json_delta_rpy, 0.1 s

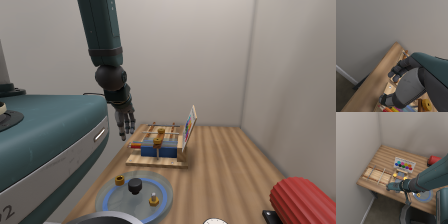R 79 460 956, 1 0 -100, 6 100 0, 43, tips 14 18 124, 21 76 125, 4 76 125. Base. Camera 256 -100 1184, -4 97 -25, 100 5 0

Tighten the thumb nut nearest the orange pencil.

{"arm": {"position": {"x": 12.3, "y": -6.7, "z": 7.2}, "rotation": {"roll": 0.2, "pitch": -1.6, "yaw": 0.5}, "grip": 0.46}}
